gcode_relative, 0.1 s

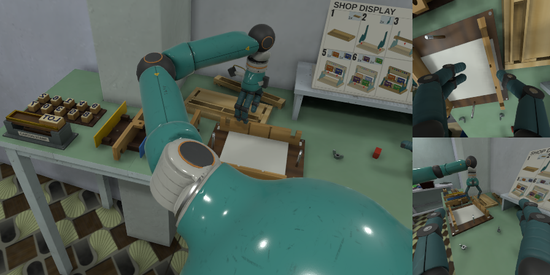R 456 -165 247, 35 93 -7, 94 -35 -1, 126, tips 0 -75 146, 12 74 147, -12 74 147. L 541 253 110, -5 1 -100, 98 -18 -5, 54, tips 0 36 145, 12 -35 146, -12 -35 147. Base. Camera -292 57 691, 72 29 -63, 40 -91 5

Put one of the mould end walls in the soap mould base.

T2 G91 G1 X-6.6 Y8.7 Z2.3 A-0.1 B0.0 C-4.1 S55.7
